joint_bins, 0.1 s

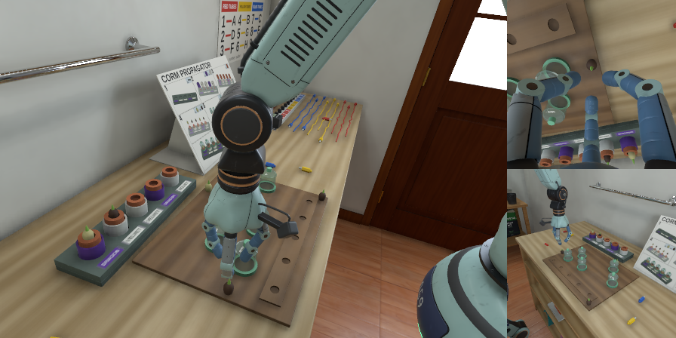R joints -14 27 117 -4 30 -28, 408 103 94, -1 -1 -100, 71 70 -1, 32, tips 0 -24 146, 21 12 147, -21 12 147. Torso joints 292. Base. Camera 279 454 481, 26 -83 -49, -93 -35 11

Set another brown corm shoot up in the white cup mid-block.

128 132 128 128 124 128 57 128 128 128 128 128 128 128 128 128 128 128 128 128
